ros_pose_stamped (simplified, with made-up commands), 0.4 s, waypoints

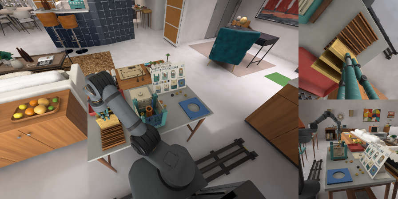R 567 277 152, 0 1 -100, -100 1 0, 20. Base. Camera 13 139 874, 62 -25 -74, -37 -93 0
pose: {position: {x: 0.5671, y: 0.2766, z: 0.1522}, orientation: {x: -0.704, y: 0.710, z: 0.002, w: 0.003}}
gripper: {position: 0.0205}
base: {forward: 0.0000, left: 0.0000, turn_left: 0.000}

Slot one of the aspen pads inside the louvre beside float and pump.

pose: {position: {x: 0.5662, y: 0.2766, z: 0.2890}, orientation: {x: -0.706, y: 0.708, z: 0.002, w: 0.004}}
gripper: {position: 0.0157}
base: {forward: 0.0000, left: 0.0001, turn_left: 0.000}
